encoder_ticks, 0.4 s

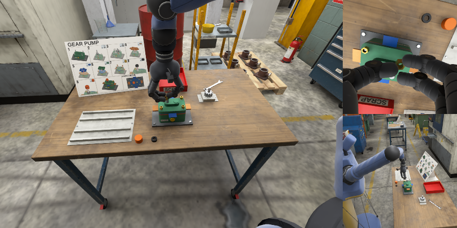R joints 128 29 -122 120 -64 22 86, 654 -108 162, 2 0 -100, -1 100 0, 1, tips 0 -14 159, 15 13 161, -15 6 158. Torso joints 650. Base. Head -12 45. Camera 135 -22 588, 69 -15 -71, -21 -98 0
3507,2379,663,3414,1324,2294,3030,1,0,-14,159,15,13,161,-15,6,158,650,0,0,2048,1909,2556

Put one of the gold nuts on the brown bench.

3461,2401,654,3535,1349,2195,3168,0,0,-11,157,15,5,158,-15,6,158,651,0,0,2048,1909,2556
